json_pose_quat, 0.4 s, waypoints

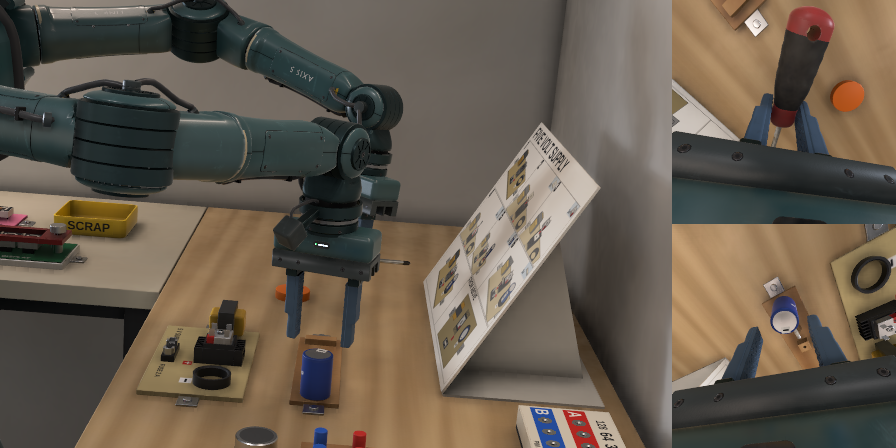R 521 -152 905, 0 1 -100, -94 34 1, 52. L 573 126 906, -10 -8 -99, -56 83 0, 26. Base. Camera 425 -1329 1346, 8 96 -26, 99 -7 7
{"right": {"position": [0.521, -0.152, 0.905], "rotation": [0.001, -0.574, 0.819, 0.005], "gripper": 0.052}, "left": {"position": [0.573, 0.126, 0.906], "rotation": [0.061, 0.292, -0.954, 0.021], "gripper": 0.026}, "base": [0.000, 0.000, 0.000]}

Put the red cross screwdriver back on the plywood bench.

{"left": {"position": [0.588, 0.130, 0.876], "rotation": [0.018, 0.601, -0.799, 0.008], "gripper": 0.010}}
